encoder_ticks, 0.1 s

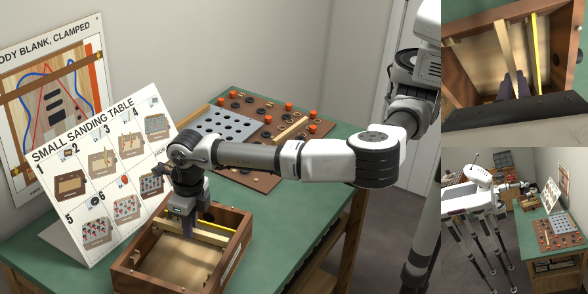R joints -99 100 100 90 80 80 -1, 561 461 945, 0 0 -100, 21 -98 0, 13. Torso joints 686. Base. Camera 19 1117 1758, 47 -68 -57, -82 -57 0
921,3182,3182,3067,2962,2963,2040,13,686,0,0,2048

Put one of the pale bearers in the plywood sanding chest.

922,3177,3187,3067,2966,2958,2039,0,686,0,0,2048
